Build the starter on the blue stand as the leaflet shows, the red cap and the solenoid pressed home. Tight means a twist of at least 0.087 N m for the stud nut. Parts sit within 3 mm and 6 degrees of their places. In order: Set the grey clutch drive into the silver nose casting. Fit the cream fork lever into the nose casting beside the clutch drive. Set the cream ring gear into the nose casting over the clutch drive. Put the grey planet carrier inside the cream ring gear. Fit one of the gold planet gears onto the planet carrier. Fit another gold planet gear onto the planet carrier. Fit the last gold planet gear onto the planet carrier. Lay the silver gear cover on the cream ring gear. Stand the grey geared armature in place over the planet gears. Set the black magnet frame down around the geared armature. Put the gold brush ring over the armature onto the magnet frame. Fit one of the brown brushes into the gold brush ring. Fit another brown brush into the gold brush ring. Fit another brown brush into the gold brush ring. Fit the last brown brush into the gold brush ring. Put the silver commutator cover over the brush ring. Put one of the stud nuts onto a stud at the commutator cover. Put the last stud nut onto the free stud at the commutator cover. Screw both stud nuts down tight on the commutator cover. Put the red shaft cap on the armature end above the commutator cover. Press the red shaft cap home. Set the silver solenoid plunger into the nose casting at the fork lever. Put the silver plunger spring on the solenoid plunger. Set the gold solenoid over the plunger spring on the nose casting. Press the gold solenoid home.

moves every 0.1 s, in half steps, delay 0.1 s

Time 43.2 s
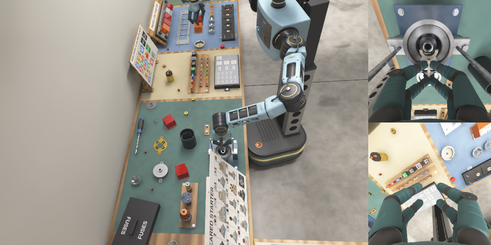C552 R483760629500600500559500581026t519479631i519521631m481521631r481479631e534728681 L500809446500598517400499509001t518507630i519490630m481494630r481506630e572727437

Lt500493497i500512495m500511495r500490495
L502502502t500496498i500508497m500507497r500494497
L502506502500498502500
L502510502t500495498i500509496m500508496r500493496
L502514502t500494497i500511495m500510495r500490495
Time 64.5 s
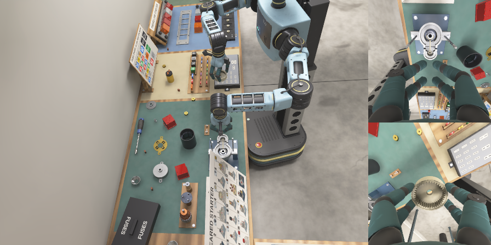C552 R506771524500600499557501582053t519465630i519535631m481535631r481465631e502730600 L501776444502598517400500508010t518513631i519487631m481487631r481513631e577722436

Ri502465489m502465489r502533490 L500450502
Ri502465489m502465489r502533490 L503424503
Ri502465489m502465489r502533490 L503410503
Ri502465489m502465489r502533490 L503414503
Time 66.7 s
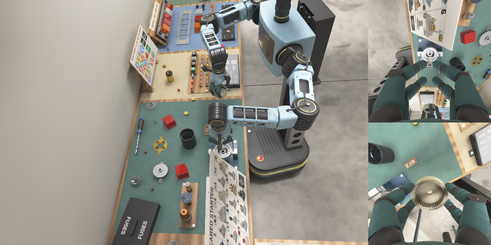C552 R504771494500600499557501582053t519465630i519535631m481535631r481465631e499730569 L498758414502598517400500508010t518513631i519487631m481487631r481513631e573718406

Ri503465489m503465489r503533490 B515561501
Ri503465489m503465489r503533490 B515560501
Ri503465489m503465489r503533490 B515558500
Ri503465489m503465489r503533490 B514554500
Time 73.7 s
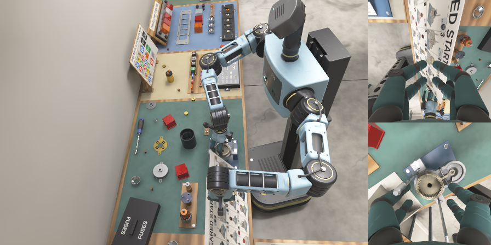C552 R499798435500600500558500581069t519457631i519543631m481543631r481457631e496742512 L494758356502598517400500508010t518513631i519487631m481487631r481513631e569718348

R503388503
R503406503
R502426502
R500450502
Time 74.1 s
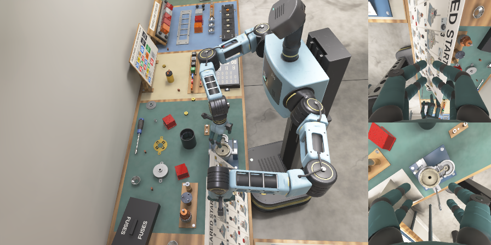C552 R499781435500600500558500582069t519457631i519543631m481543631r481457631e495734512 L494758356502598517400500508010t518513631i519487631m481487631r481513631e569718348

hold
hold
R503496503
hold
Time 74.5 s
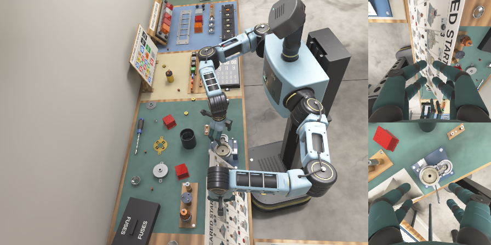C552 R499777435500600500558500582069t519457631i519543631m481543631r481457631e495731511 L494758356502598517400500508010t518513631i519487631m481487631r481513631e569718348

hold
R497490523 L483496514498500500500t500503500i500497500m500497500r500503500
R492480547 L461494527496500501500
R483474580 L434494544492500502500
R477472608e481476597 L413494559490500500500
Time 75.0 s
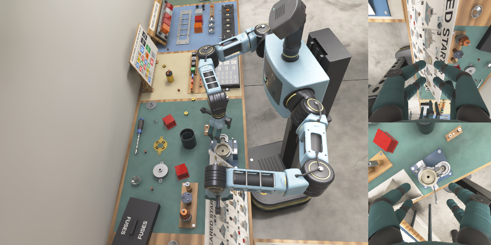C552 R499775439500600500558500582069t519457631i519543631m481543631r481457631e494731514 L491757358502599516400500508014t518515631i519485631m481485631r481515631e567717349

R473474627 L398498566490500500500
R472476638 L391504570488500503500
R473478642502502500500 L393522569488500503500
R473478642 L398546566488500503500
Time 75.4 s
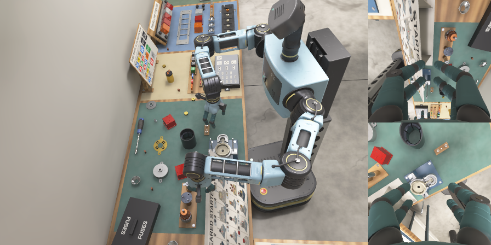C552 R494771458500600499558501581069t519457631i519543631m481543631r481457631e492728531 L475757367502599511400501508016t518516631i519484631m481484631r481516631e552714354

R473478642 L412574557488500503500
R471480642 L427596547488500503500
R471480642 L445604537489500505500e445528539
R471480644 L459602528489500505500
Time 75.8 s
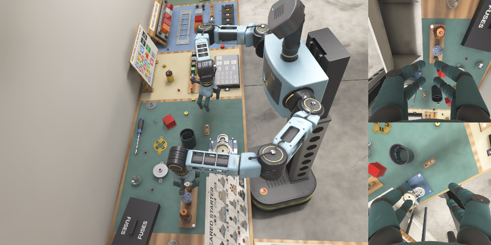C552 R489768482500600499559501581069t519457631i519543631m481543631r481457631e496728557 L459771376502600504400501508016t518516631i519484631m481484631r481516631e535716365

R473478644 L473586518
R473478644 L484566512495500503500
R473478642 L493540506
R471480642
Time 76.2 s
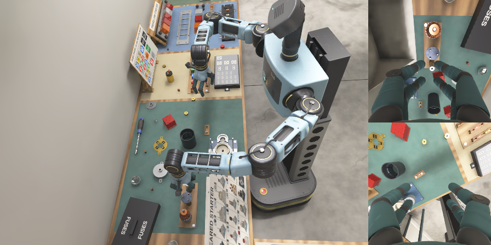C552 R484764505500600499559501581069t519457631i519543631m481543631r481457631e507727576 L455783379500600500400500508016t518516631i519484631m481484631r481516631e531720368

R471480642 L502506502
R473480642502502502500
R473480633
R476480622 L502500500
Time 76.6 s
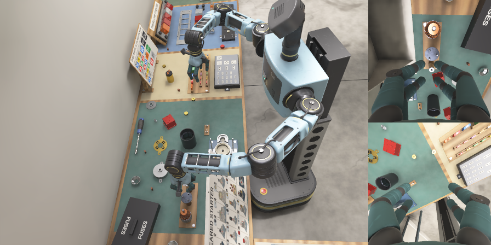C552 R480762524500600499559501581069t519457631i519543631m481543631r481457631e517726586 L455784379500600500400500508016t518516631i519484631m481484631r481516631e531720368

R481484599
R486488575
R492492547
hold
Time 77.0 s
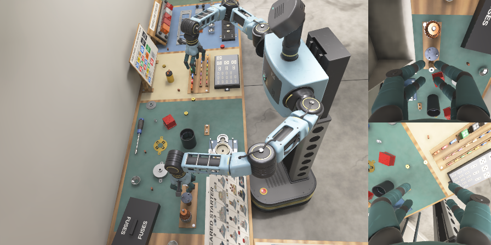C552 R476759539500600499559501581069t519457631i519543631m481543631r481457631e527725592 L455784379500600500400500508016t518516631i519484631m481484631r481516631e531721368

hold
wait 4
R502500498
R503500495
hold
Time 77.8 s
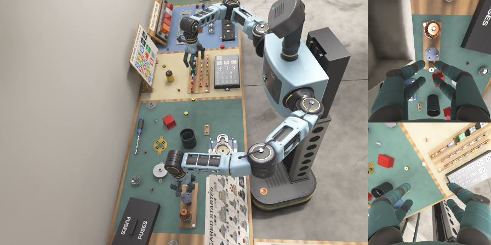C552 R476759541499600500559500581069t519457631i519543631m481543631r481457631e529725593 L455784379500600500400500508016t518516631i519484631m481484631r481516631e531721368

hold
hold
hold
L504520499
L504544499
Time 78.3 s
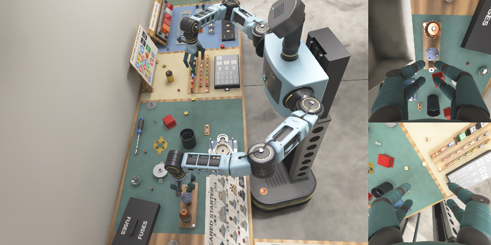C552 R476759541499600500559500581069t519457631i519543631m481543631r481457631e528725593 L455784379500600500400500508016t518516631i519484631m481484631r481516631e531721368

L504572499
R502498500 L504584499
L504580499
L504564499498502500500
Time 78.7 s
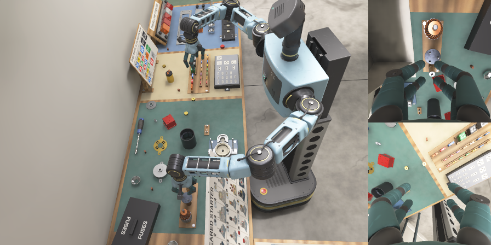C552 R476759541499600500559500581069t519457631i519543631m481543631r481457631e528725593 L455793379500600500400500508016t518516631i519484631m481484631r481516631e531724368

L504540499
hold
L504506499500500500500
hold
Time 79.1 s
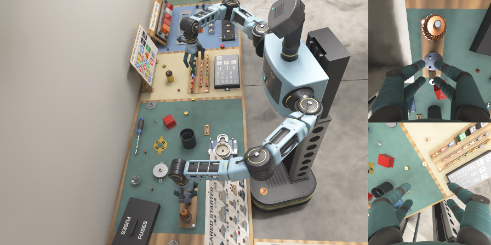C552 R476759541499600500559500581069t519457631i519543631m481543631r481457631e528725593 L455801379500600499400500509016t518516631i519484631m481484631r481516631e530728369

hold
hold
L500514498
L499528496500498500500
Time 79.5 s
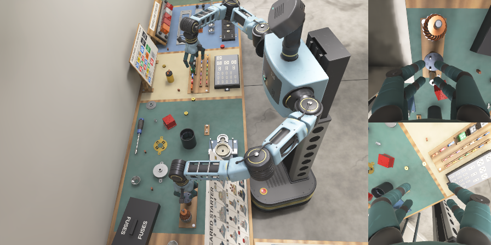C552 R476759541499600500559500581069t519457631i519543631m481543631r481457631e528725593 L456801379500600500400500509016t518516631i519484631m481484631r481516631e530728369

L499542496
L500548498
L502544500
L502534500
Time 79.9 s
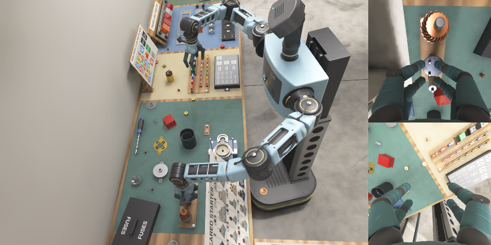C552 R476759541499600500559500581069t519457631i519543631m481543631r481457631e528725593 L455808378501600500400501508016t518516631i519484631m481484631r481516631e529731371

L502520500
hold
hold
hold
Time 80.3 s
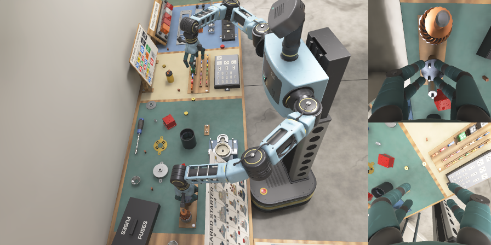C552 R476759541499600500559500581069t519457631i519543631m481543631r481457631e528725593 L455811378500600500400500508015t518516631i519484631m481484631r481516631e528733371

Lt500496500i500506500m500504500r500495500
hold
Lt500496500m500504500
Lt500496500i500500499m500504500r500495500
Lt500496500m500499500r500495500
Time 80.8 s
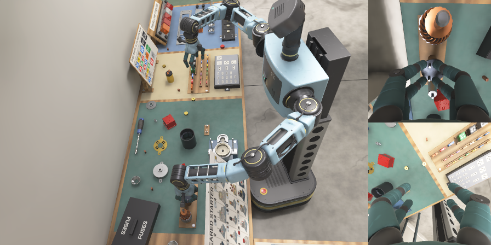C552 R476759541499600500559500581069t519457631i519543631m481543631r481457631e528725593 L455811378500600500400500508008t518512631i519488632m481487631r481512631e528733372

Lt500496500m500499500r500495500
Lt500495500r500495500
Lt500496500r500496500
Lt500499499i500503499m500504498r500496498
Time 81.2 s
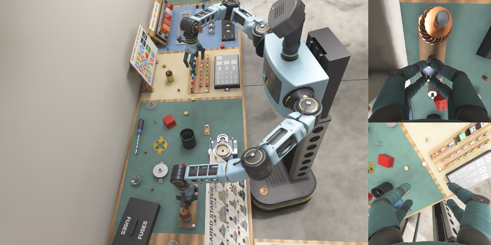C552 R476759541499600500559500581069t519457631i519543631m481543631r481457631e528725593 L455811378500600500400500508003t518507631i519487631m481487631r481507631e528733372

L506502501502500500500t500496497i500509496m500510496r500491495
Lt500493496i500514494m500515494r500487493
Li500512495
Lm500512495
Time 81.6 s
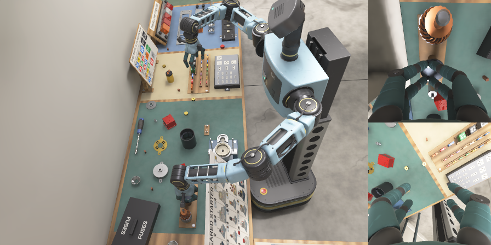C552 R476759541499600500559500581069t519457631i519543631m481543631r481457631e528725593 L455811378500600500400500508000t518506630i519490630m481489630r481505630e528733371

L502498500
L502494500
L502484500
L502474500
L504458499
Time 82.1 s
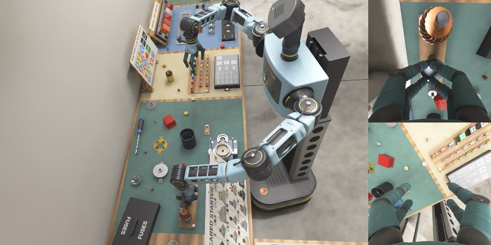C552 R476759541499600500559500581069t519457631i519543631m481543631r481457631e528725593 L455811378500600500400500508000t519506630i519490629m481489630r481505630e528733371

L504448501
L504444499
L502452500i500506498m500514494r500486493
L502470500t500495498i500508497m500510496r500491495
